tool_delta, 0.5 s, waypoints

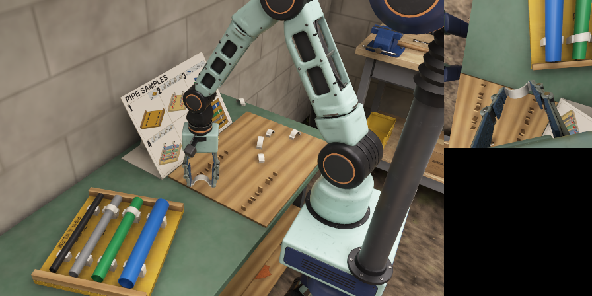R -41 821 913, 1 100 1, -100 1 3, 60. Base. Camera 943, 1 61 79, 100 -2 0

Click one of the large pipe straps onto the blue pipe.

R569598514499501516491 B500500500
